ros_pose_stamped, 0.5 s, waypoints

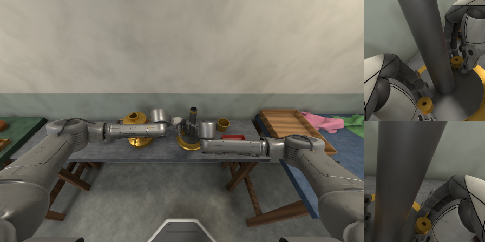R 634 -114 53, 14 22 -97, 85 -53 1, 24, tips 16 32 134, 26 72 135, 7 74 136, -11 66 131. L 634 -5 54, -15 -22 -96, -84 54 1, 24, tips 15 -31 134, 25 -71 136, 6 -74 136, -11 -64 132. Base. Head 0 46. Camera 137 0 684, 69 0 -72, 0 -100 0
right_pose: {position: {x: 0.6339, y: -0.1135, z: 0.0529}, orientation: {x: -0.868, y: -0.480, z: -0.116, w: 0.061}}
right_gripper: {position: 0.0244}
right_thumb: {thumb_x: 0.0156, thumb_y: 0.0324, thumb_z: 0.1340}
right_index: {index_x: 0.0258, index_y: 0.0721, index_z: 0.1349}
right_middle: {middle_x: 0.0067, middle_y: 0.0738, middle_z: 0.1361}
right_ring: {ring_x: -0.0114, ring_y: 0.0661, ring_z: 0.1312}
left_pose: {position: {x: 0.6344, y: -0.0052, z: 0.0542}, orientation: {x: 0.476, y: -0.869, z: 0.060, w: 0.121}}
left_gripper: {position: 0.0245}
left_thumb: {thumb_x: 0.0154, thumb_y: -0.0315, thumb_z: 0.1342}
left_index: {index_x: 0.0251, index_y: -0.0707, index_z: 0.1363}
left_middle: {middle_x: 0.0062, middle_y: -0.0736, middle_z: 0.1358}
left_ring: {ring_x: -0.0114, ring_y: -0.0641, ring_z: 0.1315}
base: {forward: 0.0000, left: 0.0000, turn_left: 0.000}
head: {pan: 0.000, tilt: 0.800}

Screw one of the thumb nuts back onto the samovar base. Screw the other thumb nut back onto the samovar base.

right_pose: {position: {x: 0.6342, y: -0.1166, z: 0.0532}, orientation: {x: -0.524, y: -0.841, z: -0.069, w: 0.116}}
right_gripper: {position: 0.0307}
right_thumb: {thumb_x: 0.0150, thumb_y: 0.0280, thumb_z: 0.1340}
right_index: {index_x: 0.0248, index_y: 0.0734, index_z: 0.1351}
right_middle: {middle_x: 0.0066, middle_y: 0.0741, middle_z: 0.1350}
right_ring: {ring_x: -0.0114, ring_y: 0.0742, ring_z: 0.1313}
left_pose: {position: {x: 0.6343, y: -0.0095, z: 0.0544}, orientation: {x: 0.841, y: -0.525, z: 0.111, w: 0.070}}
left_gripper: {position: 0.0303}
left_thumb: {thumb_x: 0.0148, thumb_y: -0.0279, thumb_z: 0.1341}
left_index: {index_x: 0.0248, index_y: -0.0747, index_z: 0.1352}
left_middle: {middle_x: 0.0062, middle_y: -0.0737, middle_z: 0.1349}
left_ring: {ring_x: -0.0114, ring_y: -0.0741, ring_z: 0.1315}
base: {forward: 0.0001, left: 0.0001, turn_left: 0.001}
